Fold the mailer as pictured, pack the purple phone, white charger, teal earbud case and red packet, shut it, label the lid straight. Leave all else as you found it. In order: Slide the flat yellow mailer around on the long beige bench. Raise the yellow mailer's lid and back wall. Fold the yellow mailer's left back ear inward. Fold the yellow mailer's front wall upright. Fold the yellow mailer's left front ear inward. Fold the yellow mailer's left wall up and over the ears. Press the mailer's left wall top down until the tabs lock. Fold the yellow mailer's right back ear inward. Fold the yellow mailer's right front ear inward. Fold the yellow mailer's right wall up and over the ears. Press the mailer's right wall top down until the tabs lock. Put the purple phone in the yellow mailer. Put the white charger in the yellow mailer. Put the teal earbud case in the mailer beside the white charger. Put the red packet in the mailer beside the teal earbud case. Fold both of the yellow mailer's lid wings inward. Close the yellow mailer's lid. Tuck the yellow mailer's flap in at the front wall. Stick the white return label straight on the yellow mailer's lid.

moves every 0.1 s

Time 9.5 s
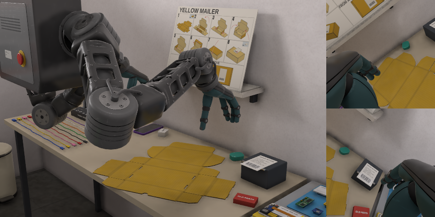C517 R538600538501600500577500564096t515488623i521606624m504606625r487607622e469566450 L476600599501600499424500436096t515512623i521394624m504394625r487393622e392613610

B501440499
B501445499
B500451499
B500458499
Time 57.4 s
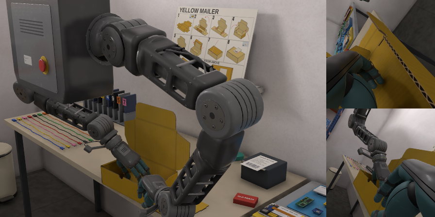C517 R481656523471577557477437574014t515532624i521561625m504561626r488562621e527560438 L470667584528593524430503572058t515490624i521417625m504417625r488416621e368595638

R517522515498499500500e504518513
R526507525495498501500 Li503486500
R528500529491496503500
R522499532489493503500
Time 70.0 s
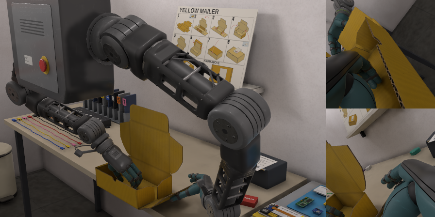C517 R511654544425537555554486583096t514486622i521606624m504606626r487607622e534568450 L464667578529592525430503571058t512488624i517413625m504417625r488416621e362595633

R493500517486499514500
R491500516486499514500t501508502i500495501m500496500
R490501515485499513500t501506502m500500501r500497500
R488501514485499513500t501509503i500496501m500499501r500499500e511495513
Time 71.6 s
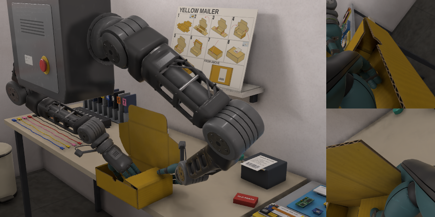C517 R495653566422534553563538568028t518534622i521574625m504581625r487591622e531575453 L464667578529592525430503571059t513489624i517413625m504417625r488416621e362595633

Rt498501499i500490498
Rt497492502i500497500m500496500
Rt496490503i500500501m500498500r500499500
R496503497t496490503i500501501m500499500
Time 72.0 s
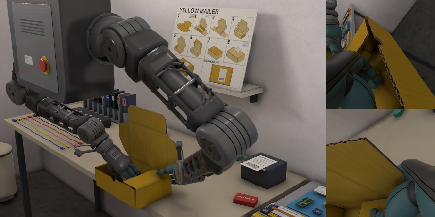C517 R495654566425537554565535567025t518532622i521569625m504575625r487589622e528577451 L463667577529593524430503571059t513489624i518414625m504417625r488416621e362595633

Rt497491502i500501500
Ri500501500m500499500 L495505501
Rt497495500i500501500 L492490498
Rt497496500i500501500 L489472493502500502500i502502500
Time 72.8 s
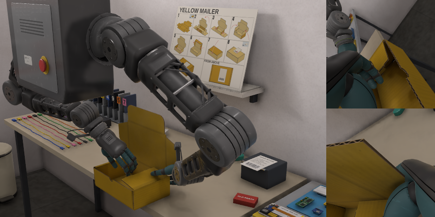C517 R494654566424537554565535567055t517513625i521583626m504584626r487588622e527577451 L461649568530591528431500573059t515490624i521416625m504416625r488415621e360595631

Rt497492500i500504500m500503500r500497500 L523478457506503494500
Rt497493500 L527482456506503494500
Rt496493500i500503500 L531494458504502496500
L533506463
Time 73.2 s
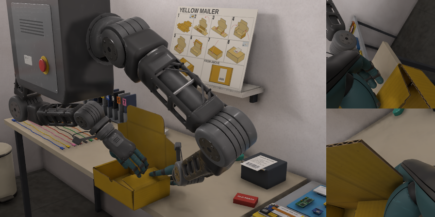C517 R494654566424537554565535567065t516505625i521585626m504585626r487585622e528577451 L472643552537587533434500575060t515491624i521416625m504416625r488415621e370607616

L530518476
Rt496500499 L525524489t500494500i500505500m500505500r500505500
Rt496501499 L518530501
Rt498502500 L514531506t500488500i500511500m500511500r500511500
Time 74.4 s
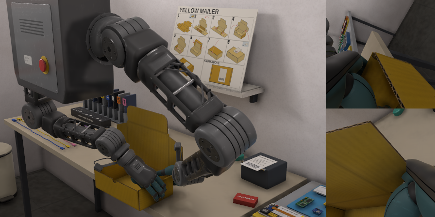C517 R494655566425538554565535567062t515509624i521585626m504585626r487586622e527577451 L487664551537587533434500575029t515474623i521431625m504428625r488432622e383612610

Lt501496500i500502500m500502500r500502500
Lt500494499i500503500m500503500r500502500
Lt500493499i500504500m500503500r500502500
Lt501492498i500505499m500503500
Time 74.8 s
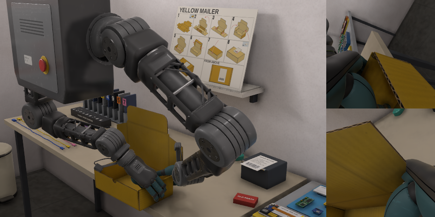C517 R494655566425538554565535567062t515509624i521585626m504585626r487586622e527577451 L487665551537587533434500575023t515471623i521433625m504432625r488434622e383612610

Lt501491498i500507499m500503500r500502499
Lt501490497i500507498m500503499r500503499
Rr500498500 Lt501489497i500508498m500504499
Lt501487497i500508498r500502500
Lt501486496i499509498
Lt501485496i499510498m500504499
R500500499r500498499 L500500501t501484495i499511497m500505499r500503499
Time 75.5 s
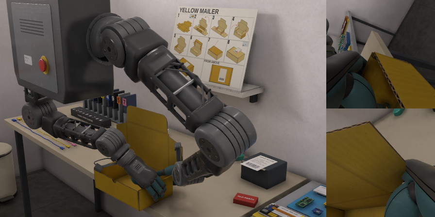C517 R494655566425538554565535567061t515509624i521585626m504585626r487586622e527577451 L487665551537587533434500575021t515470623i521434625m504434625r487435622e383612610

R499498498498501502500 L500497501t502482495i500512497
R499497496497502503500 L501495501t502481494i500513496m500506498r500504499
R500497497 Lt502480493
L501498500t502479493i499515496m500507498
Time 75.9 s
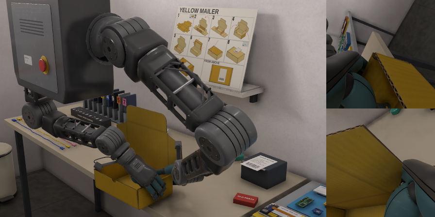C517 R494654565424537554565538565061t515509624i521585626m504585626r488588621e527576450 L487663551537587533434500575020t516469624i521434625m504434625r487435621e383612610

Rr499496500 L501499501t502478492i499515495
Rr499495501 L501500501t502476492i499515495m500507498
L501503501t502475491i499516495m500508498r501504499
L501505501t502474490m500508497
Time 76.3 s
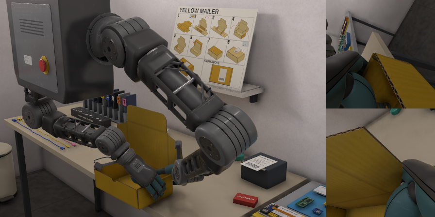C517 R494653565424537554565538565061t515509624i521585626m504585626r488588622e527576450 L487664551537587533434500575018t515468624i521435625m504435625r487436621e383612610

Rr500494500 Lt503474489i500517494
Rr500494500 Lt503474489i500518493m501509496r500504499
Rr500493500
Rr500494499 Lt503477490i499517494m500508498r500504499
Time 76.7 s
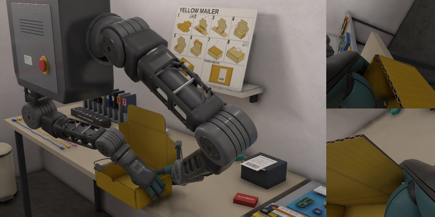C517 R494654565424537554565538565061t515509624i521585626m504585626r488587622e527576450 L487665551537587533434500575004t515460621i521441623m505440623r488439621e383612610

Lt503479491i499516494m500507498
R499500499499500501500 L501497502
R499498499497500503500r499495500 L501492502t503477490i498517494m500508498
R500498499497500503500 L501491502t503477489
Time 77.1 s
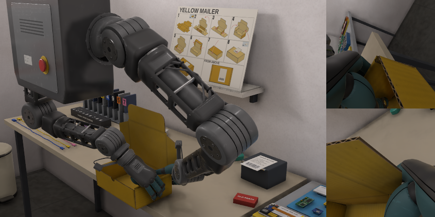C517 R494653565424536554565539565061t515509624i521585626m504585626r488586621e528576450 L486664550537587533434500575004t516460622i522442624m504441624r488440621e383612610

R500499498r499494500 L502493502
hold
Lt503475489i500517493m501508497
L502502502
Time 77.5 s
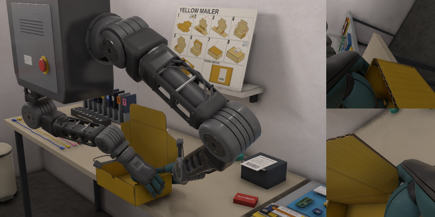C517 R494652565423536553564541565061t515509624i521585626m504585626r488587622e530575451 L486662550537587532434500575004t515460622i521442624m504441624r488440620e383612610

Rr499493499 L502507502
L502509502
hold
R499501499r499492500
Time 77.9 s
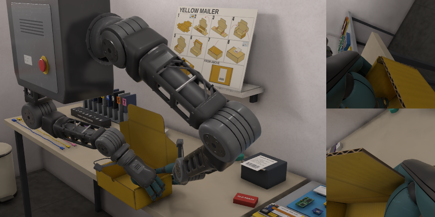C517 R494653565423536553564541565061t515509624i521585626m504585626r487587621e530575451 L487664550537587533434500575004t516460623i523442624m504441625r488440620e383612610

hold
hold
R498505499503500497500 Lt502481491i498513495m500507497r500501500
R498510499507500492500r500491499 Lt502485494i498511496m500505498
R498513498509501490500 Lt501488495i498509497r500500501
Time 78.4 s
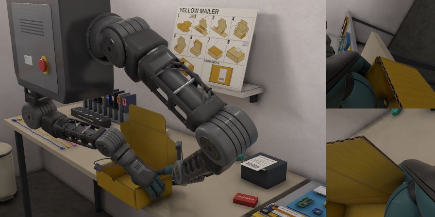C517 R494654565425537555566535567061t515509624i521585626m504585626r487585622e526578449 L487664550537587533434500575004t516461623i522442625m504441625r488440621e383612610

R499513498509501490500 Lt501490496i498508497m500504498
R500513498508501491500 Lt501492497m500504498r500501500
R500513499507500491500r500497500 Lt501493498i499507498m500503499r500502499
R499514499507500491500t495501500r500500501 L501500502i500506498
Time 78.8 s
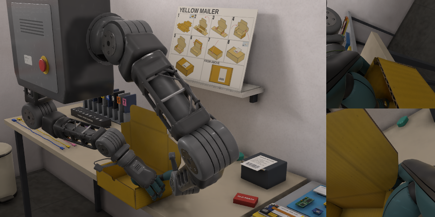C517 R495658565430540560570518569064t523507624i521585626m504585626r487579621e517584447 L487665550537587533434500575005t516462623i520442624m504441624r488440621e383612610

R499515499507500491500r500502501 Lt500493497i500505498m500502499
R498514498505501493500t488503501r500505500 Lt500491497i500506498m500503499r500500501
Rt484504501r500505500 Li500505499
Rt479506501 Lm500502500
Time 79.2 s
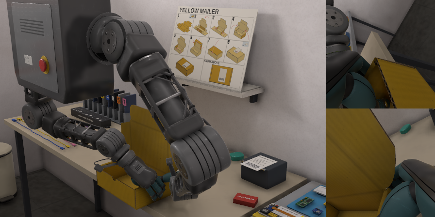C517 R495659565433541562571510570066t534504623i521585626m504585626r487584621e514586446 L487665550537587533434500575005t516463623i521443624m504442624r488441622e383612610

Rt476507501 Lr500501499
R496510498502500498500t474508501 Lt499491497r500502499
Rt472509500
Rt470510500 Lt499492497r500501500
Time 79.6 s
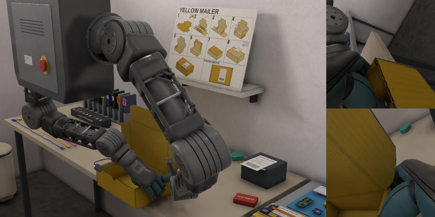C517 R495659565433541562571510570065t531505624i521585626m504585626r487585622e514586446 L487665550537587533434500575006t516463624i521443625m504442625r488441621e383612610

R497512499503500496500t470510499 Lt499493498i499504498
R498514499504500495500 Lt498494499i499503499m500501500
R498516499504500495500 Lt498495498
Rt470511499
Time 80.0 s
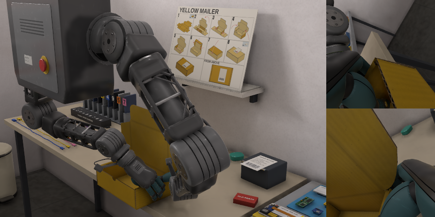C517 R495659566433541562571508570066t531504624i521585626m504585626r487585622e513586446 L487665550537587533434500575006t516463624i520443625m504442625r488441621e383612610

Lt498495498i500503499
Rt469513498
hold
R497514497t467506499i500508500m500508500r501509500 Lt499492498i500504499m500502499
R498508498498500501500t465500499i500511500m500511500r501512500 Lt500482494i500510497m500505498r500502499
R499500499493500507500t465498498r500509500 Lt502471487i499516493m500508496r500503499
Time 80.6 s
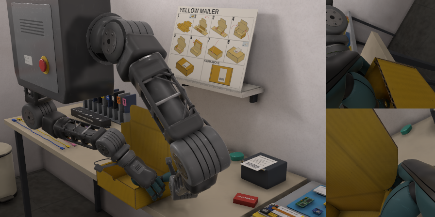C517 R495659566433541561571512570074t527503625i521592626m504592626r488593622e514585446 L487665550537587533434500575005t516462624i521443625m504442625r488441621e383612610

R500494499491500511500t467499497 Lt502471486i499518492m500509496r500504499
R503489496491500512500t471500496 L501499503i499519492m501510495
R514487486493500509500t481499496 L506497508501501500500m501511495r501506498
R526486477496500505500t489498497 L512497513501503500500
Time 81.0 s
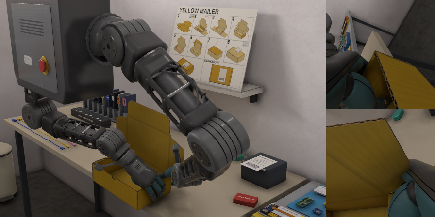C517 R496654564427538556568532566080t497501623i521596626m504596626r487596622e525577448 L487664551537587533434500575003t517460623i524442625m504442625r487441622e384612610

R536488466498500502500t498498499 L520497518500505499500t500474487i496520491r501506498
R541489459t499494499 L523499523500505500500
R542490453t497487497 L526500530499505500500t502472486i496518492m500510496r500504498
R540492454t489476496 L526501531499504500500
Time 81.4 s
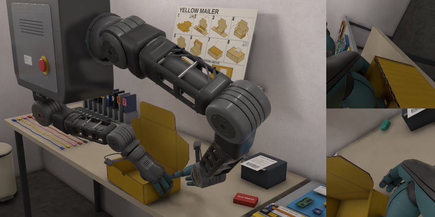C517 R511649550426538556568535565075t503506624i521596626m504596626r487596622e533560444 L496664558540586532441498580003t517461623i522443625m504443625r488443621e392611618

R526492473t506488499 L520502520497504500500t502473487i497516493m500507497r500501500
Rt513498502 L513504512498503500500t501483493i499511496m500504498r500500501
Rt513502502 L506503507t500494498i501504499m500502499r500500501
Lt500501500i502500500m500499500r500499500
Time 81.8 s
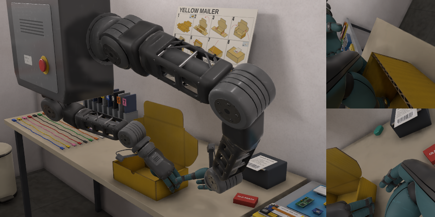C517 R517647543426538556567535566085t512496624i521596626m504596626r487596622e533554442 L502665564541587528444500583004t517461623i521441626m504443625r488443621e397608624

Rt503502500 Lt500503500i501498500m500497500r500497499
Lt500505500i500496500m500495500r500494499
Lt498518500i500486499m500484500r500485501
Lt498521500i499481499m500483500
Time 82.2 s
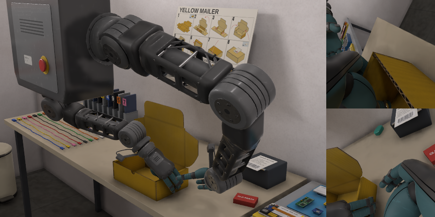C517 R517647543426538556567535566083t515498624i521596626m504596626r487596622e533554442 L502664564541587528444500583019t517469624i522435626m503435625r488436621e397608624

Lt498515500i499487500r500488501
Lt499506500r499492500
hold
Li500501500
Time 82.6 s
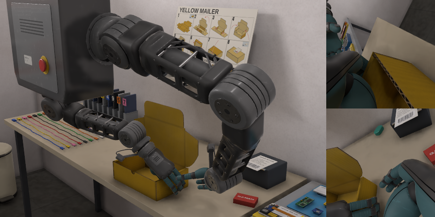C517 R517647543426538556567535566083t515498624i521596626m504596626r487596622e533554442 L502664564541587528444500583047t515484624i521422625m503423625r487423622e397608624

hold
L500497499
L496480496
L492461492
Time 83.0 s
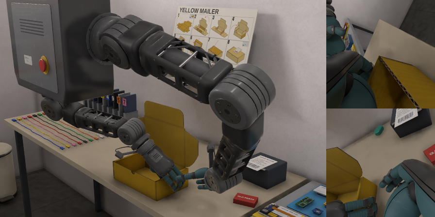C517 R517647543426538556567535566083t515498624i521596626m504596626r487596622e533554442 L501659563541587528444500583046t515484624i521423625m503423625r487422621e397608624

L489449490
L489451490
L493468493
L497487497
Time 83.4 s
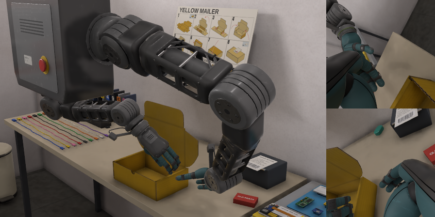C517 R517647543426538556567535566083t515498624i521596626m504596626r487596622e533554442 L497644560541587528444500583046t515484624i521423625m503423625r487422621e396608625

hold
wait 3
R501500500
R502500501
hold
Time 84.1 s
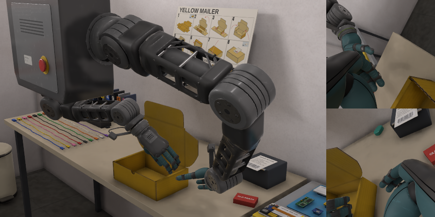C517 R517647543426538556567535566083t515498624i521596626m504596626r487596622e533554442 L497644560541587528444500583046t515484624i521423625m503423625r487422621e396608625

hold
hold
hold
Re497503498
hold
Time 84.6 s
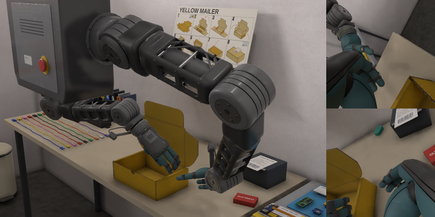C517 R518647544426538556567534566083t515498624i521596626m504596626r487596622e533554442 L497644560541587528444500583046t515484624i521423625m503423625r487422621e396608625

Re493506495
hold
Re493506495
Re493505495
